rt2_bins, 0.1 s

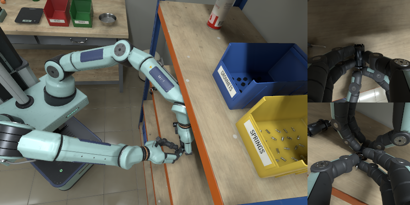R 791 284 26, 53 75 -41, 85 -45 28, 0, tips 0 -10 176, 15 17 178, -15 8 178. L 823 320 41, 35 1 -94, 61 -76 21, 14, tips 0 19 175, 15 -17 177, -15 -18 178. Camera 779 -74 810, -24 52 -82, 80 59 14

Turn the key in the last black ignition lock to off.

0 128 128 128 128 128 128 255 128 129 127 128 127 127 128 127 127 128 127 128 136 136 132 254 128 128 128 128 128 128 128 128 128
